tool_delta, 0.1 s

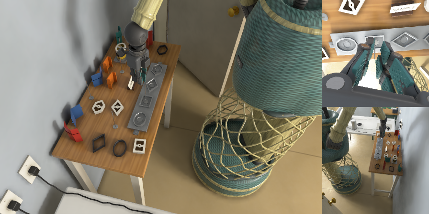R -82 804 755, 0 100 0, 57 0 82, 15. Base. Camera 1811, 1 80 60, 100 -1 0

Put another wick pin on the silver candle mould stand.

R536481502500500519515 B500500500
